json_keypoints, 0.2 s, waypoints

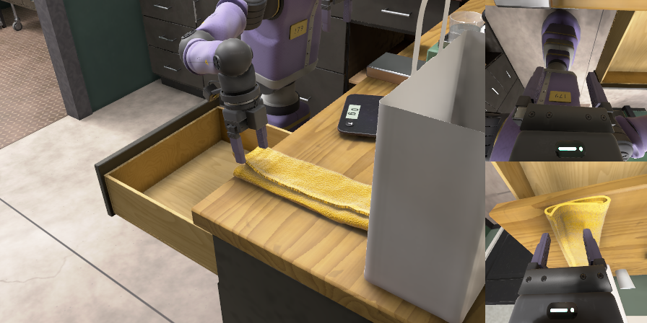R 370 -466 938, 16 1 -99, -6 100 0, 52. L 226 -29 1020, 0 0 -100, 0 -100 0, 68. Camera 975 -1021 1478, -62 54 -57, 69 72 -7
{"right": {"points": [351.0, -467.0, 1056.1, 372.0, -502.2, 937.7, 367.9, -430.1, 937.6]}, "left": {"points": [225.8, -29.2, 1139.6, 225.7, -72.8, 1019.5, 225.7, 15.2, 1019.8]}}

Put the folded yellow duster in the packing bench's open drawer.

{"right": {"points": [368.0, -453.0, 1061.6, 389.7, -495.2, 942.9, 380.8, -407.6, 942.8]}, "left": {"points": [225.8, -28.8, 1139.6, 225.8, -72.6, 1019.5, 225.7, 15.4, 1019.7]}}
